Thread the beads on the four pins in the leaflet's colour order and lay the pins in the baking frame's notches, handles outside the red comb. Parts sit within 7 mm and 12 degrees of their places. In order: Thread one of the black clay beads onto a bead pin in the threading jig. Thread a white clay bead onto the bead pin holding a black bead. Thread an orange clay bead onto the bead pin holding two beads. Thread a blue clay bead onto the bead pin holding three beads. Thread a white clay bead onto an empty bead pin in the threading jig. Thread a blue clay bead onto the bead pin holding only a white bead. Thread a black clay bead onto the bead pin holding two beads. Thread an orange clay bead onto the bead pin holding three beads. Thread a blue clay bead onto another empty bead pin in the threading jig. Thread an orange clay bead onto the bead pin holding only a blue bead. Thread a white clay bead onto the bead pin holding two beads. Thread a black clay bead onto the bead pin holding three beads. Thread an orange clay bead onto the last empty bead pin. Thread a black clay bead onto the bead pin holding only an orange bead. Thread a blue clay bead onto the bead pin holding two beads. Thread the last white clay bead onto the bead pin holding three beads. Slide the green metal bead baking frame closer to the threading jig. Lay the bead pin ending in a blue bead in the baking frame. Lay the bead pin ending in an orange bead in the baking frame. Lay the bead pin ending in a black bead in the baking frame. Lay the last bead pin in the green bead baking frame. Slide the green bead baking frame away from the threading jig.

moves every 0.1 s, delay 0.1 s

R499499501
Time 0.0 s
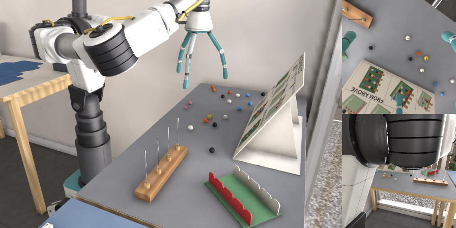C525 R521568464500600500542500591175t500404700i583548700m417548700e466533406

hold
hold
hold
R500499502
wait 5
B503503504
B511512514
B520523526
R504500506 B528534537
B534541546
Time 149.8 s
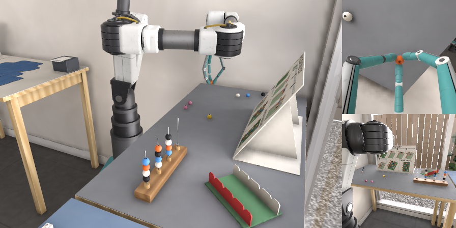C525 R549607570501600500408501538013t500489699i512507699m488507699e546542481

R477486434499515501500
R477486434499515501500
R478486434499515501500
R478486434499515501500
R478486435499515500500
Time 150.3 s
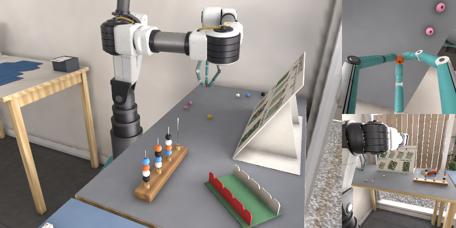C525 R540601541500600500418500558013t500489699i512507699m489507699e536540453

R477486435499515500500
R478486435499515500500
R478486434499515501500e439494439
R478486434499515501500i485493494
R477486434500515501500
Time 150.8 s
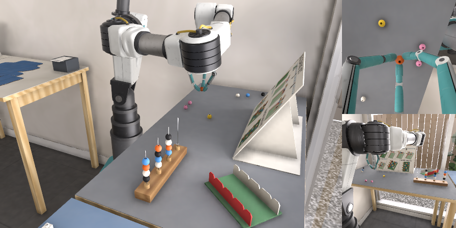C525 R531596513501600500433500574013t500489699i512507699m489507699e516539427

R477486435499515501500
R478486435499515501500
R478486435499515501500
R478486435499515500500
R477486434499515500500
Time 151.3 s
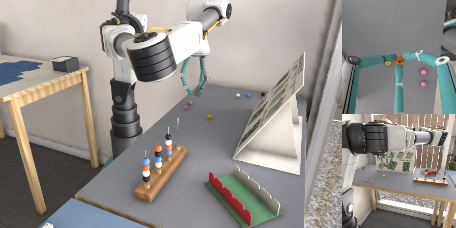C525 R522590485500600501450500587013t500489699i512507699m489507699e485538408

R477486434499515500500
R478486434499515501500
R478485434499515501500
R478485434499515500500
R478486436499515500500
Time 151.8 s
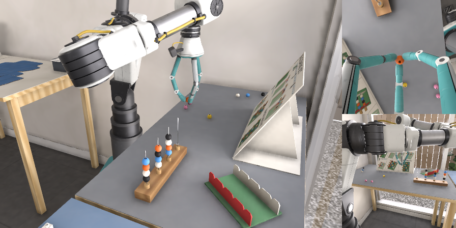C525 R513585457500600501470499595013t500489699i512507699m489507699e450538402

R479487440499514500500
R483489450499512500500e458505507
R487491463499509500500e472503507
R492494478e484503504
R496496489
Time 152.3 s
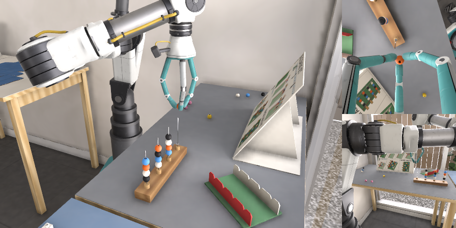C525 R506580433500600501489499599013t500489699i512507699m489507699e428539404

R498497497499501500500
hold
hold
hold
R500505501
R500511501
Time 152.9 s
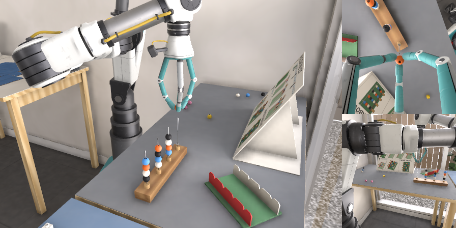C525 R505580430500600500491500600013t500489699i512507699m489507699e426539405

R500516501
R499518501t501509497i485492493m513494495
R499519502
R499522502
R500530501
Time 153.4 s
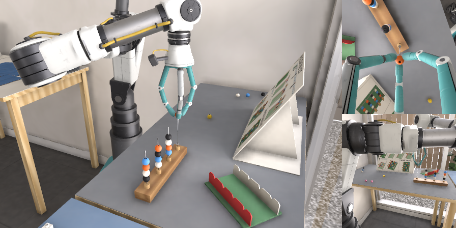C525 R505586430500600500491500600013t500489699i512507699m489507699e424539405

R499539501
R499543501
R499542502e489503503
R499533501
R499523501
